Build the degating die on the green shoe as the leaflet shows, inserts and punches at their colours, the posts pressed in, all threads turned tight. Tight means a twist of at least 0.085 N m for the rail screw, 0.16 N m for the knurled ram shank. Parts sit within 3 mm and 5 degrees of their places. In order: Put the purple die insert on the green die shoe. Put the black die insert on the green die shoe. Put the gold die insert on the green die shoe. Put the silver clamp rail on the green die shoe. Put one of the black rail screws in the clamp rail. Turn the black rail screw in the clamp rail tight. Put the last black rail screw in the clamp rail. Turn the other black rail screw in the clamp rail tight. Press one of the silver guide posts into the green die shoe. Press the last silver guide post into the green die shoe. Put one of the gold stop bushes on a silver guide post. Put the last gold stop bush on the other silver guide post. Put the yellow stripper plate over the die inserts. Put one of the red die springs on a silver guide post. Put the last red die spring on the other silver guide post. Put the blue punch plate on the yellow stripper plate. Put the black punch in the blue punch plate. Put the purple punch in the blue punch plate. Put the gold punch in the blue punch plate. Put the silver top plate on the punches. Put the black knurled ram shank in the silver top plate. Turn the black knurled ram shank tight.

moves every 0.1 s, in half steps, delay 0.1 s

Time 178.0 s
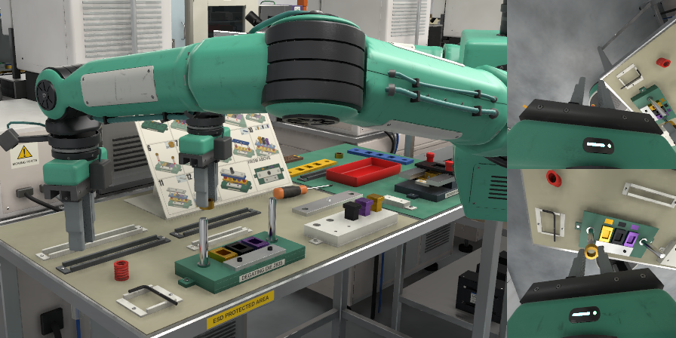C516 R478597525501600501541499591024e528538602 L439592462501600500517500599025e516522411

hold
hold
hold
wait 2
R504498506
hold
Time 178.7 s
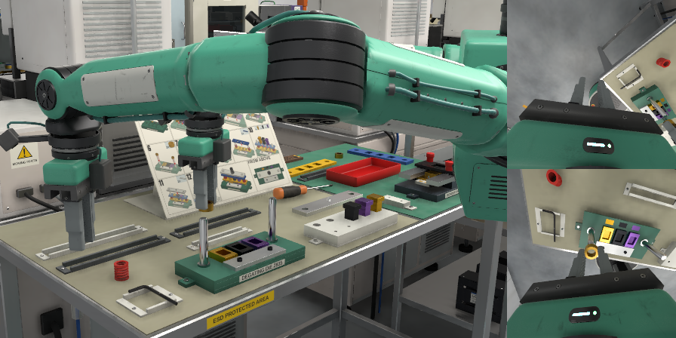C516 R477598525501600500540500591024e528538602 L439592462501600500517500599025e516522411

hold
R502498502
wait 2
R500502502
R498510502500500502500
R496516502
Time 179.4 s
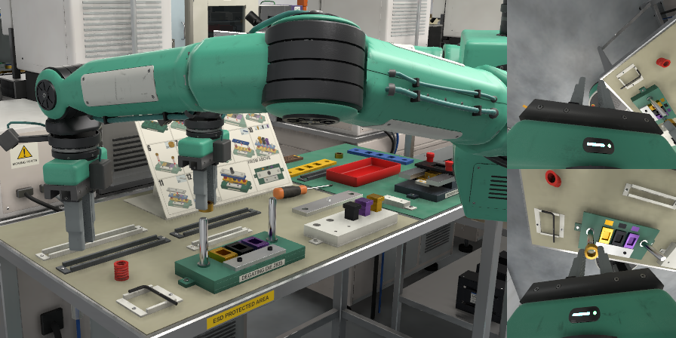C516 R477599526501600500540500591024e528539603 L439592462501600500517500599025e516522411

R496518502500500502500
R498518502
R502518502
R504526502
R502538502
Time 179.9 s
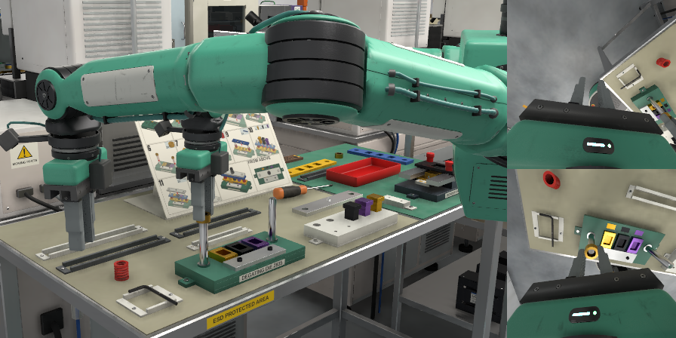C516 R476605526500600500540500591024e528541602 L439592462501600500517500599025e516522411

R502548502
R502554502
R502556502
R502554502
R502542502
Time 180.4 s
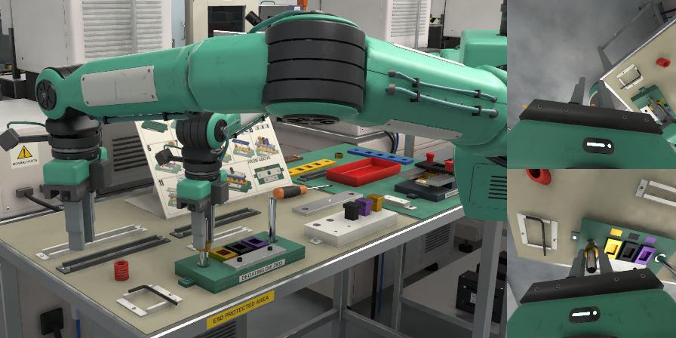C516 R476619526500600501540500591024e528549602 L439592462501600500517500599025e516522411

R502528502
R502512502
hold
hold
R502498502500500500511
